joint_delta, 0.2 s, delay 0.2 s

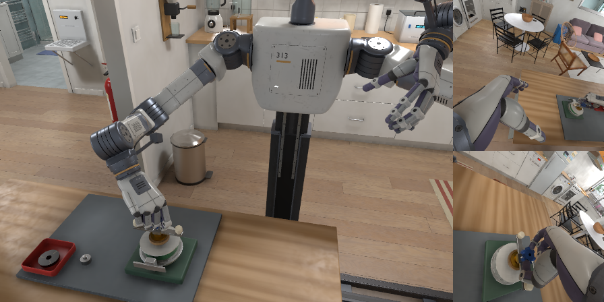R joints 49 40 -30 78 77 -80 -41, 629 -281 136, 1 1 -100, 54 84 2, 14, tips 17 26 107, 18 65 108, 7 45 63, -10 43 56, -22 42 51. L joints 68 57 -27 126 81 -90 96, 478 175 425, 10 -73 -67, -94 -30 18, 96, tips 15 12 123, 21 -106 124, 4 -106 125, -13 -107 122, -28 -104 102. Torso joints 777. Base. Camera 1140 15 702, -82 -20 -54, -22 97 -1

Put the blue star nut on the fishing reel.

R489499500497497510493486t500505497i502491496m500500500r500500500l500500500 B500500500
